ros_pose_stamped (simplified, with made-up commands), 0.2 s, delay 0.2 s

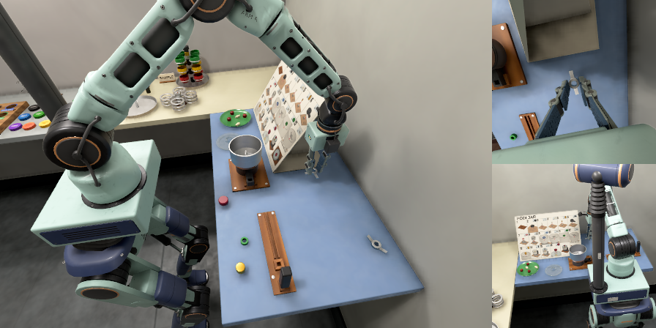R 589 87 880, 0 13 -99, 100 9 1, 24. Base. Camera 320 -415 1435, 6 71 -70, 99 -14 -5
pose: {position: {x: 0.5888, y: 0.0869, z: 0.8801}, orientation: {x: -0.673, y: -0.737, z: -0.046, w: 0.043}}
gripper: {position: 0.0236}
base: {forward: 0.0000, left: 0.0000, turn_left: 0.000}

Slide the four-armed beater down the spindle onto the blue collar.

pose: {position: {x: 0.5241, y: 0.0893, z: 0.9435}, orientation: {x: -0.685, y: -0.726, z: -0.043, w: 0.045}}
gripper: {position: 0.0192}
base: {forward: -0.0001, left: 0.0000, turn_left: 0.000}
